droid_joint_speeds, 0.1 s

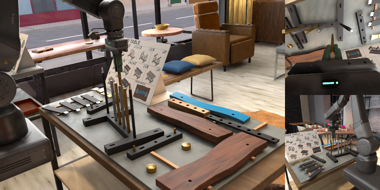R joints -2 27 92 0 61 11, 509 -47 237, 1 0 -100, 15 99 0, 11. Torso joints 492. Base. Camera -71 -1003 532, 55 76 -35, 79 -60 -8

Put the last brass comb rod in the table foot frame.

[-0.06, -0.19, 0.42, 0.04, -0.23, 0.12, 1.00, 0.000, 0.000, 0.000, 0.00]
